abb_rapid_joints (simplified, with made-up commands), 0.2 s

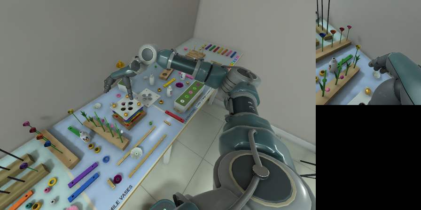R joints 69 59 -64 98 104 -55 -6, 557 -140 233, -11 34 -93, 75 65 15, 96, tips 15 -12 123, 21 106 124, 4 106 125, -13 107 122, -28 104 102. Torso joints 713. Base. Head -34 49. Camera 118 -49 631, 54 -37 -75, -56 -83 0
MoveAbsJ [68.5,59.4,-64.0,98.3,103.6,-55.1,-6.1], v10, fine, tool0;
g_MoveTo 96.0;
Set_thumb [14.9,-12.0,123.1];
Set_index [21.1,105.6,124.2];
Set_middle [3.9,106.3,125.3];
Set_ring [-12.5,106.7,121.6];
Set_little [-28.1,104.4,102.2];
Set_torso [712.6];
Set_base [0.0,0.0,0.0];
Set_head [-34.4,48.6];

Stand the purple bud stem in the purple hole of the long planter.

MoveAbsJ [76.2,55.4,-70.8,97.5,105.4,-56.2,-8.8], v200, fine, tool0;
Set_base [-0.1,-0.1,0.0];
